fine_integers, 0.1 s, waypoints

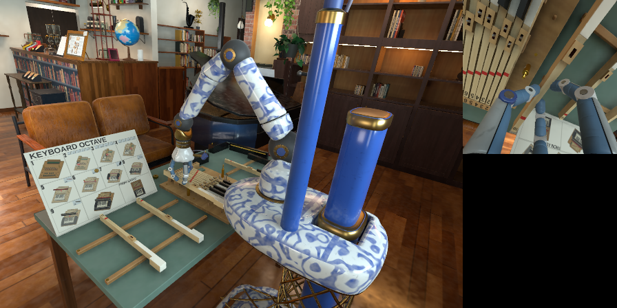R 458 88 113, 0 0 -100, -1 100 0, 23, tips 0 -8 147, 21 14 147, -21 13 147. Base. Camera -282 758 650, 55 -74 -38, -78 -62 8
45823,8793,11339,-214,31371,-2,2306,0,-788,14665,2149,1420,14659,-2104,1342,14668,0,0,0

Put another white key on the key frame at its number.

46183,5797,12342,-361,31464,-41,891,0,593,13946,1803,547,14411,-1939,323,14416,26,-30,7
